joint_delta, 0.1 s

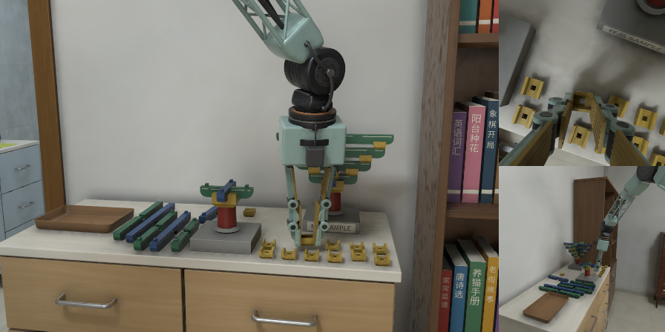R joints 43 51 84 13 40 -65, 747 -596 41, 17 4 -98, 22 -98 0, 27. Torso joints 221. Camera -260 -678 378, 96 19 -19, 20 -98 -1

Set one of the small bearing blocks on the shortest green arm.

R496478504492514532473
